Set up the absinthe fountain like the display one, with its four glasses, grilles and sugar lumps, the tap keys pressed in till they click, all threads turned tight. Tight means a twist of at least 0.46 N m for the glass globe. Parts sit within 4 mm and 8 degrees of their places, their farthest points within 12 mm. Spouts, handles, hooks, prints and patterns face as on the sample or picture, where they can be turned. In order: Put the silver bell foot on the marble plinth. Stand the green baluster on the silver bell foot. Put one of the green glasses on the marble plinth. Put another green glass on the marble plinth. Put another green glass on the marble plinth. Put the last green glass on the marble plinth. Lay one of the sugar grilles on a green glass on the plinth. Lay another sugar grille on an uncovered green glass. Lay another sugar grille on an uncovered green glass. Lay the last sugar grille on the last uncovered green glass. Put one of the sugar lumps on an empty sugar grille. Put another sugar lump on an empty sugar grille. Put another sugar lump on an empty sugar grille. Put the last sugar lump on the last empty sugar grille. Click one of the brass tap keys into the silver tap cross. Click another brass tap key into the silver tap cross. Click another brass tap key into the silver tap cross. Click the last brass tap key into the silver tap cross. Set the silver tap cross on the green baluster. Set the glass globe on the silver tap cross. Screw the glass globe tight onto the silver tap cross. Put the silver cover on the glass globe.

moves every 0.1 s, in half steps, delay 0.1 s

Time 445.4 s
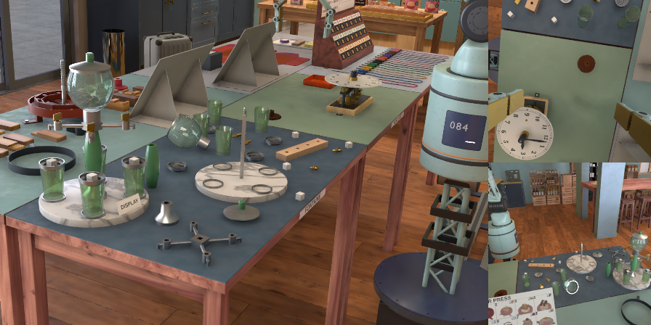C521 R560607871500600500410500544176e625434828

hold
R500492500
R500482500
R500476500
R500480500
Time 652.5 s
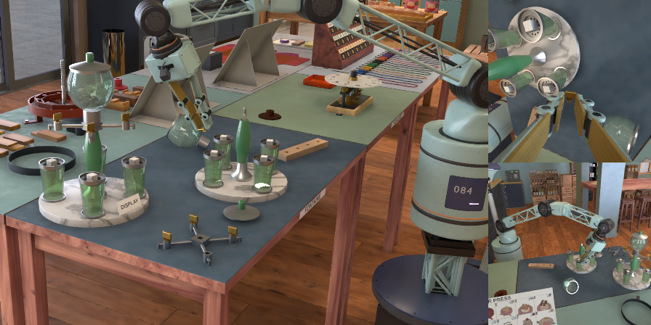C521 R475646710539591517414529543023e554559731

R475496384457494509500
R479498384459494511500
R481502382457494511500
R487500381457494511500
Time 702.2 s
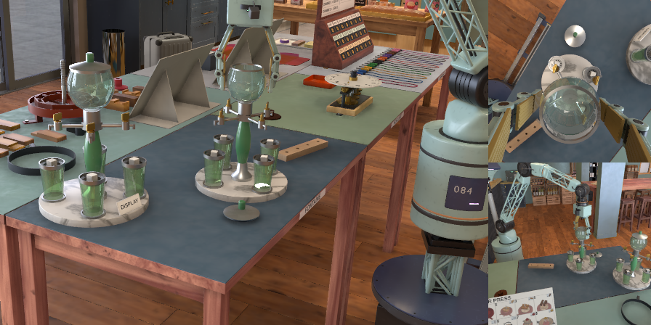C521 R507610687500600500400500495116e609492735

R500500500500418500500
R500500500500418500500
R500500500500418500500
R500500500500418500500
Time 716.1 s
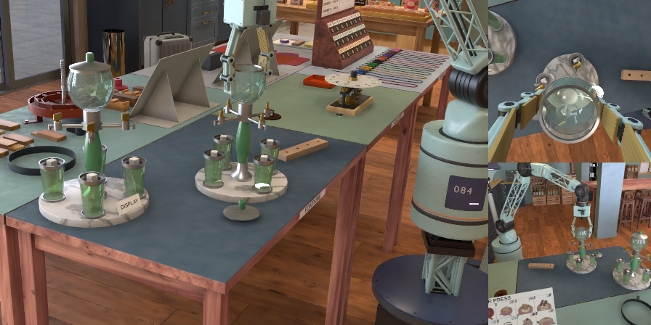C521 R506611687500600500579501561106e609492735

R502504498500578498500
R500504498500560498500
R500504498500542498500
R500504496500534498500
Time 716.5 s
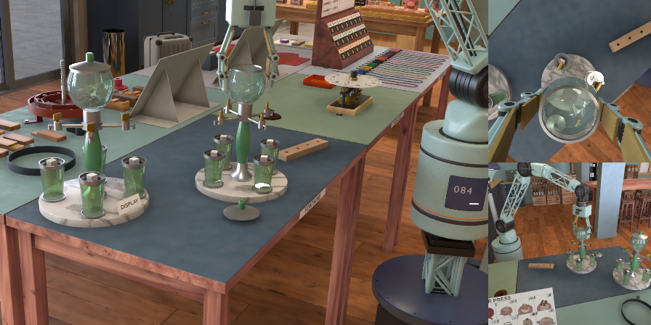C521 R507611687499600500599501515106e609492735

R500504496500534498500
R500504498500534498500
R500504498500532498500
R500504498500522498500
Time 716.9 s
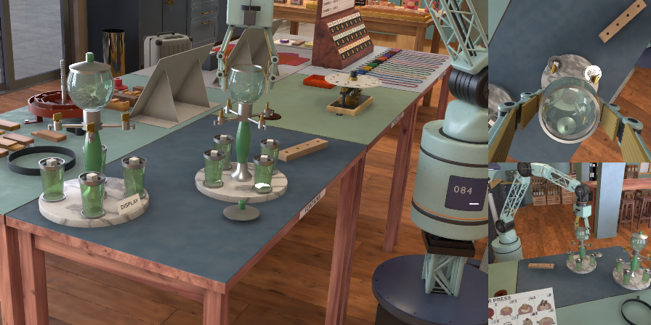C521 R507611687500600500600501492106e609492735

hold
hold
R500504498500512500500
R500504498500520500500
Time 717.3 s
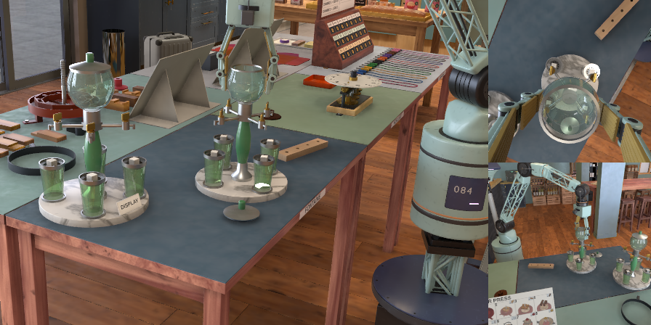C521 R507611687500600500599500484106e609492735

R500504498500518500500
hold
hold
R500504498498514500500
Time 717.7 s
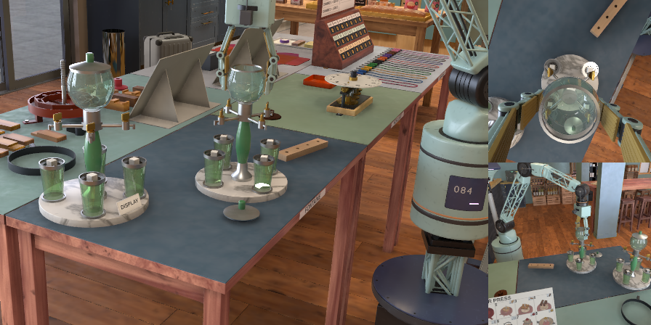C521 R507611687500600500598500478106e609492735

R500504498498522500500
hold
R500504498500508498500
hold
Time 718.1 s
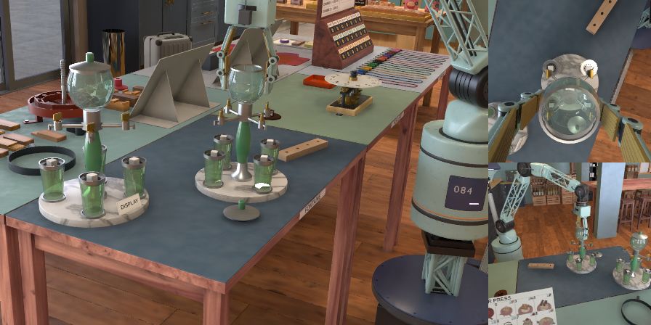C521 R507611687499600500595501470106e610492735

hold
R500500500500500500500
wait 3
R500500498500500500514
hold
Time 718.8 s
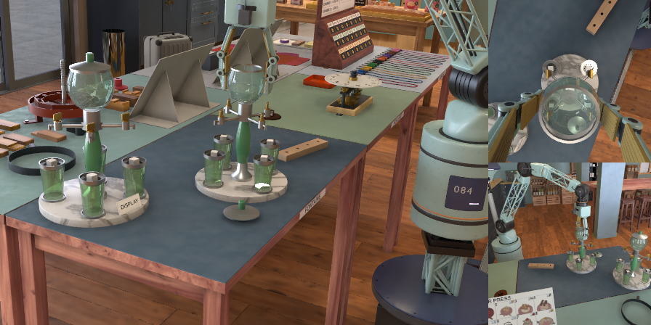C521 R507611687500600500595501470106e609492735

hold
hold
hold
hold
R500480500500504500500
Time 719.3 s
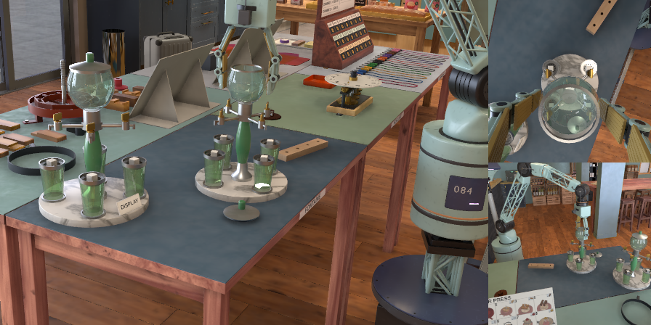C521 R507611687500600500595501470120e609492735

R500458498
R500430496
R495420486500500498493
R487428457
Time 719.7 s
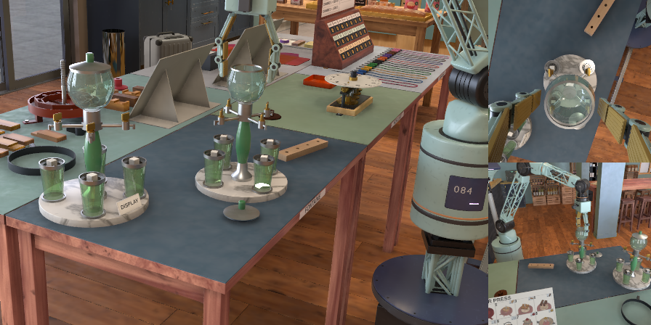C521 R506598686499600500595501468119e612490735

R480454422500500498482
R482490400
R486516397500500500486
R494544399
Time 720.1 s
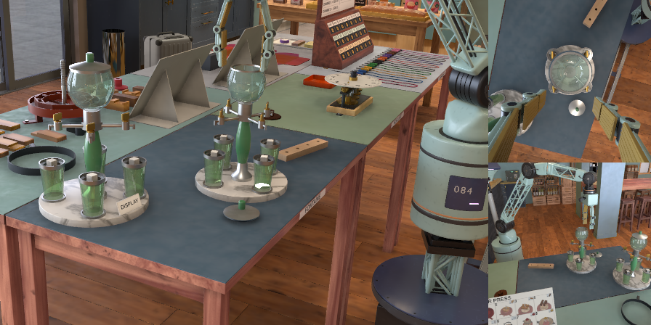C521 R503592671500600500595500468098e607496728

R499562406500498500486
R502576416
R504584424498498502486
R509588436
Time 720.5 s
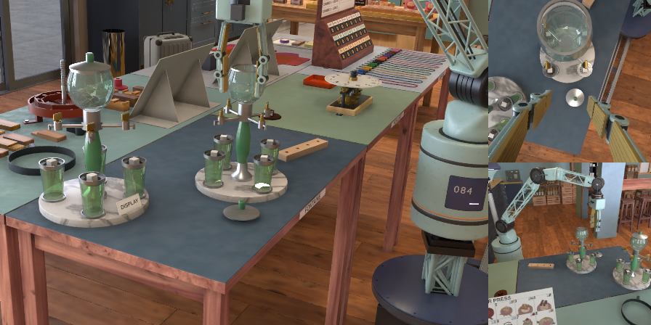C521 R503605652501600502595500469075e601506715

R510594443496500502485
R510600451
R511602459498498502493
R511604465
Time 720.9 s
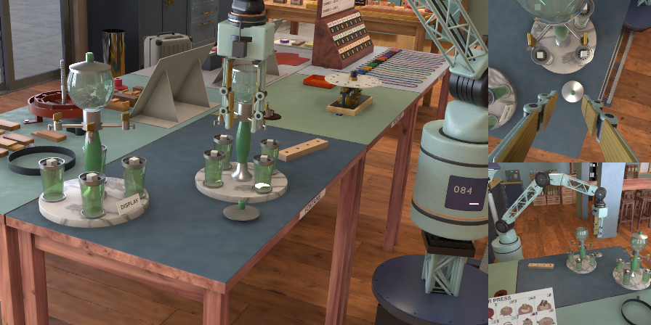C521 R505625641501600501595500469051e599513707

R510606471
R506608478
R507604483
R505592490
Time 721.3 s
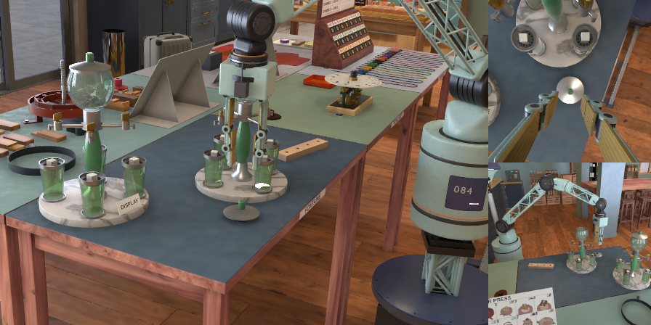C521 R507647635500600501595500470051e596520700

R502572494
R500544498
R500522500498500500500
R500508500
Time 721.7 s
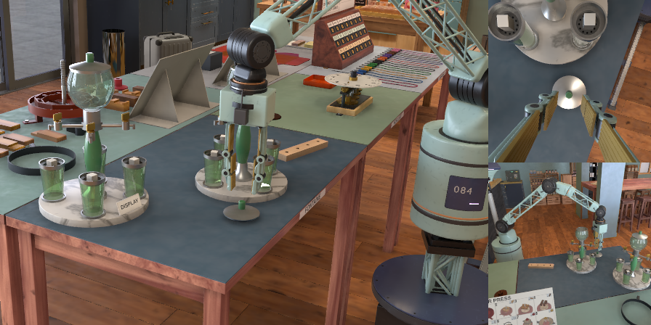C521 R507660634500600501595500470051e593525697

hold
hold
hold
R500516502
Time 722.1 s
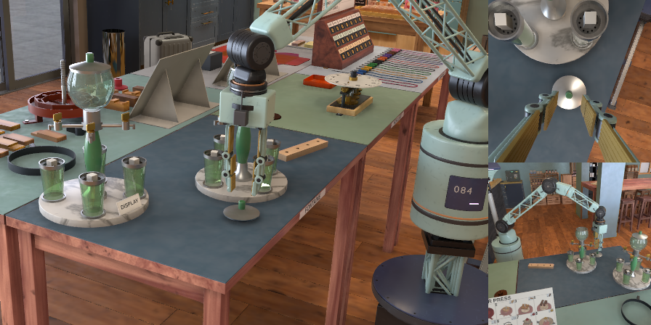C521 R507661634500600500595500470051e592526697

R500532506
R498542504
R500540502
R500534500
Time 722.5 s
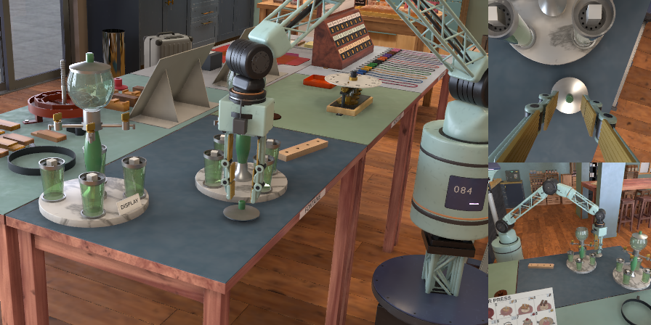C521 R507668634500600500595500470051e591528696

R500526500
R500514500
R500506500
hold
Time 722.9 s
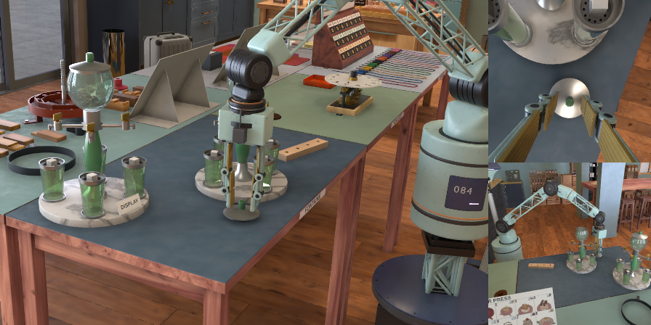C521 R507672634500600500595500470051e589530696

hold
R500500500498500500464
hold
hold
hold
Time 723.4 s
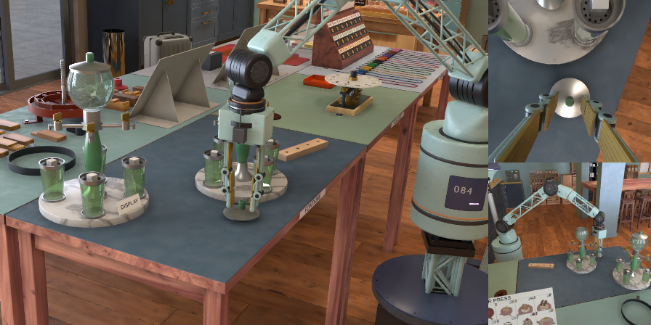C521 R507672634500600499595500470044e589530696

hold
hold
hold
hold
R500478500
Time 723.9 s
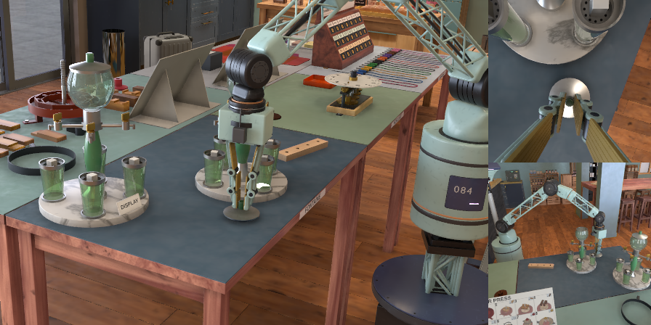C521 R507672634500600499595500470017e589530696

R500452500
R502418502
R504398502
R508388507
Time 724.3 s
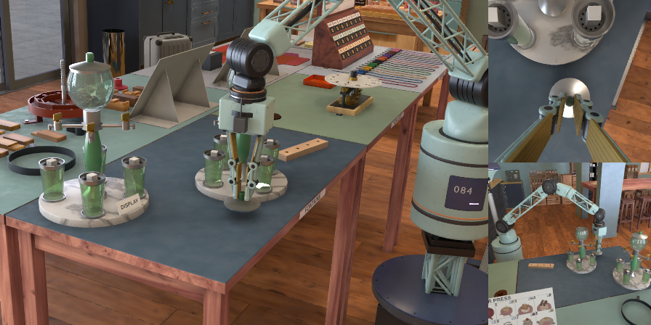C521 R507663634500600499595500470017e592526698

R509388509
R511390513
R513390515
R515392519
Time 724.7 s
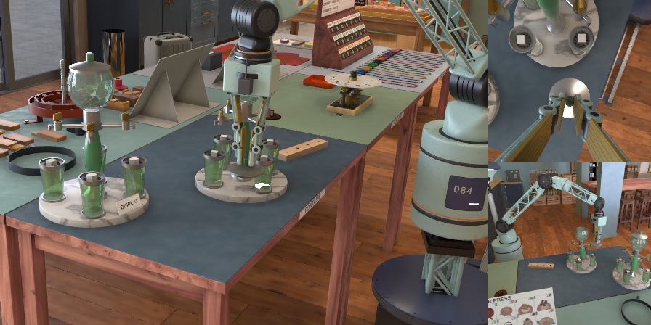C521 R509637637499600499595500470017e600513704

R516394523
R518394527
R520394532
R521398540
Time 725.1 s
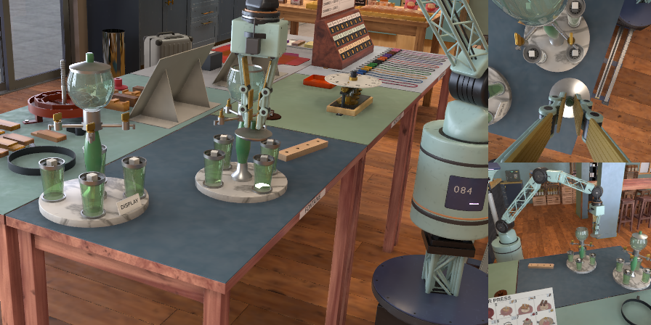C521 R513615642499600499595500470017e608503711

R520400548
R520406556
R517410564
R510418573
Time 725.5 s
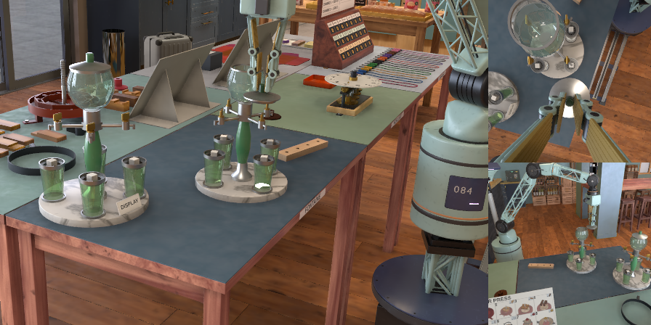C521 R517596650499600499595500470017e614495718

R502426582
R489442591
R476460598
R460484599
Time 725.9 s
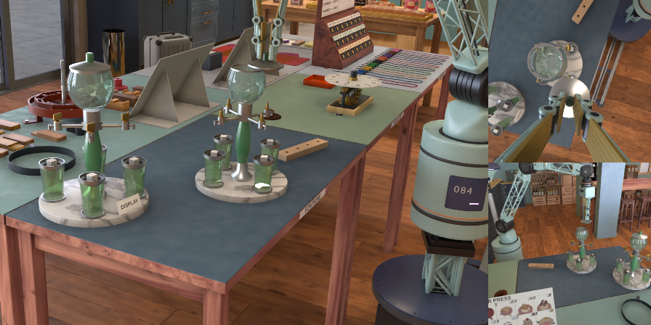C521 R518581667499600498595500470017e619488729

R451506590
R455522567
R467528542
R483522517
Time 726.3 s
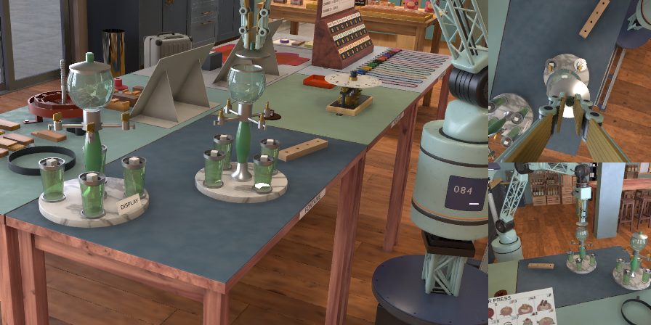C521 R509580685501600498595499470017e615487737

R492512505
hold
R500500500
hold
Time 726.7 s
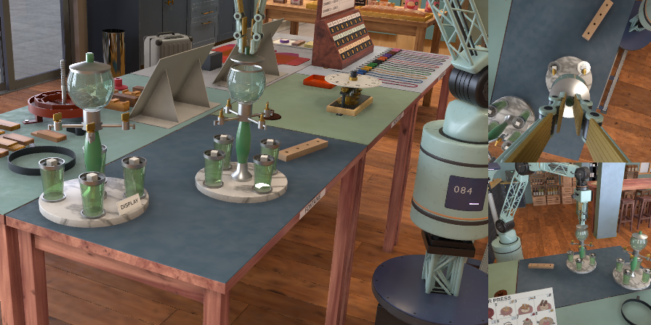C521 R506584688501600499595499470017e613489737

hold
R500508498
R502518498
R502522498
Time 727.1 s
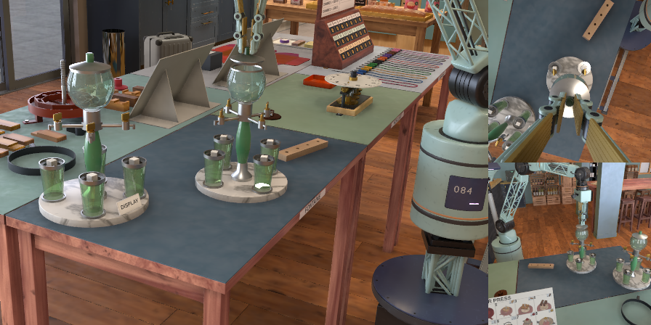C521 R507584688500600499595500470017e613489737

R502516500
R500512500
R500512500
hold
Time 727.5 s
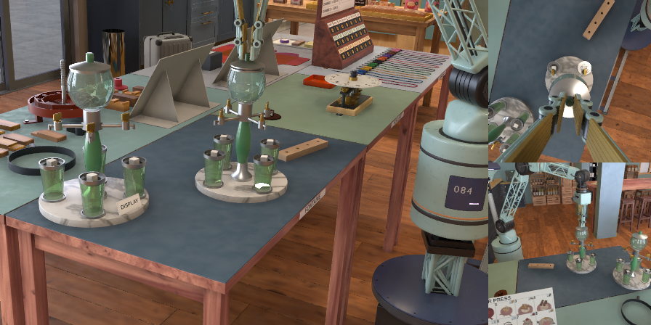C521 R507589687500600499595500470017e613489737

hold
R500500500
hold
R500500500500500500530
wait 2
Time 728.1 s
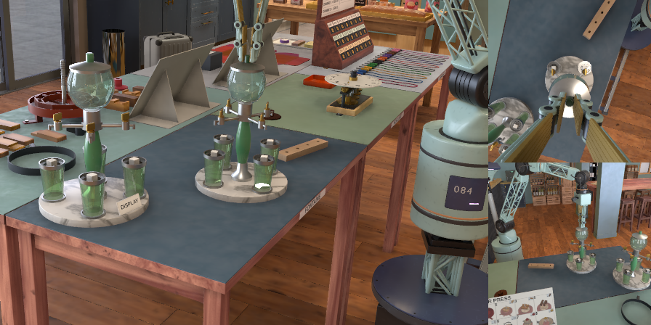C521 R507589687500600499595500470018e613489737

hold
hold
hold
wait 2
R498482502
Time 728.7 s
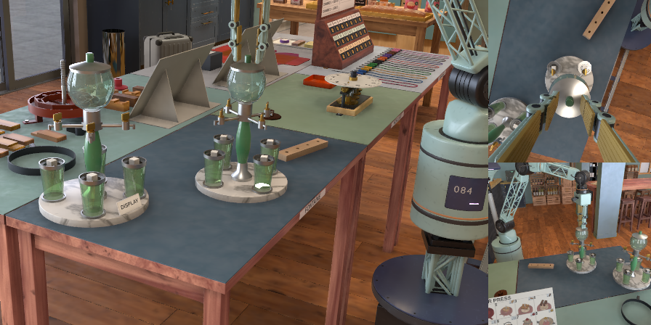C521 R507589687500600499595500470047e613489737

R494462506
R476452526
R454458547
R437474565
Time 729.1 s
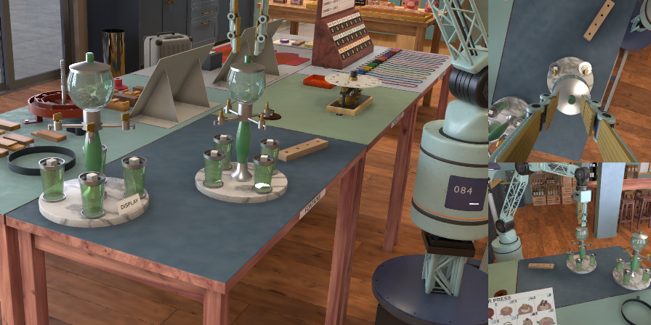C521 R505582689500600500595500470047e612489738

R432486571
R432492575
R436490569
R450492556
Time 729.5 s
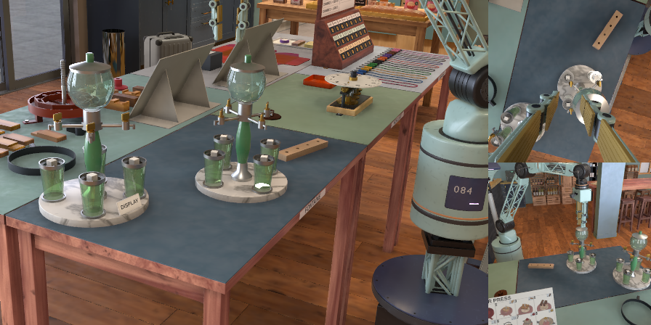C521 R491578704501600499595499470047e603494743

R465496537
R480500521
R491500509
hold
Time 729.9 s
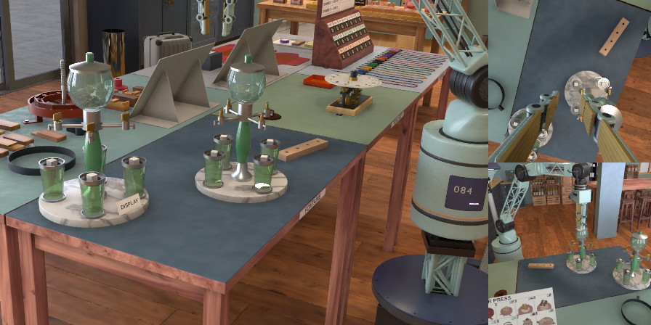C521 R483577712501600499595499470047e596498746

R500500500
hold
hold
hold
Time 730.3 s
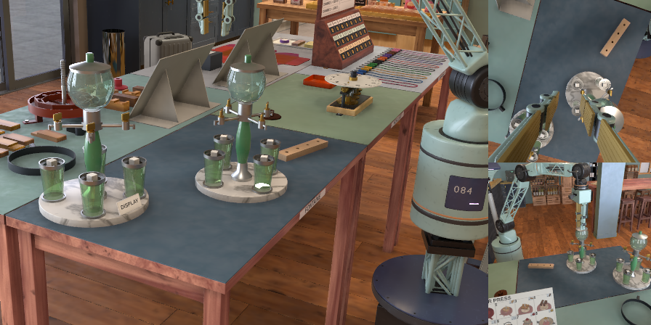C521 R483577713500600499595500470047e596498746

hold
hold
hold
hold
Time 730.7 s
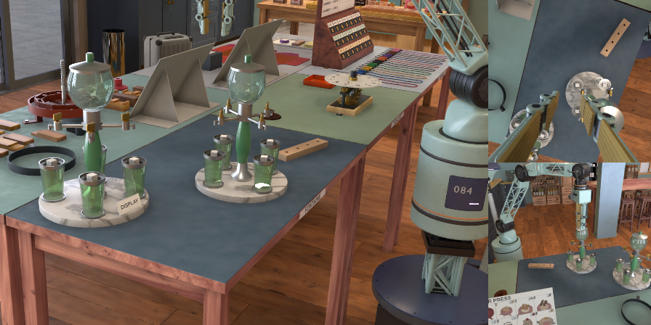C521 R483577713500600499595500470047e596498746

hold
hold
hold
hold
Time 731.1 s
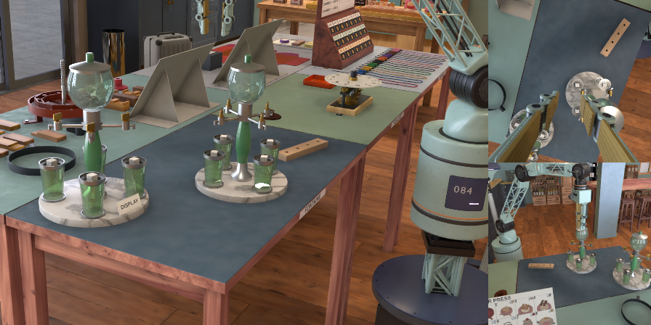C521 R483577713500600499595500470047e596498746

done
